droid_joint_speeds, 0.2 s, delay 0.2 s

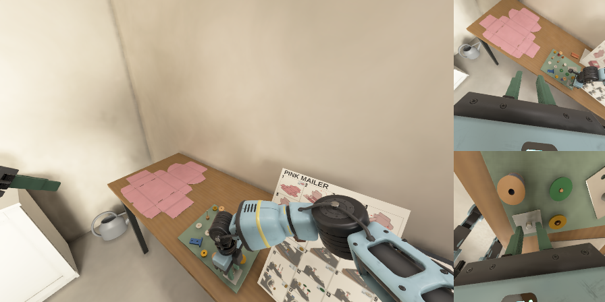R joints 90 2 -115 75 -91 75 18, 410 -17 833, -11 -18 -98, 84 -54 0, 27. L joints 68 102 -31 129 -81 65 21, 375 406 1247, 66 -17 -73, -24 -97 0, 30. Torso joints 507. Base. Camera 119 2 1462, 89 2 -45, 2 -100 0

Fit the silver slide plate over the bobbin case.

[0.00, 0.00, 0.00, -0.01, 0.00, 0.00, -0.01, 0.76, 0.00, 0.00, 0.00, 0.00, 0.00, 0.00, 0.00, 0.72, 0.000, 0.000, 0.000, 0.00]
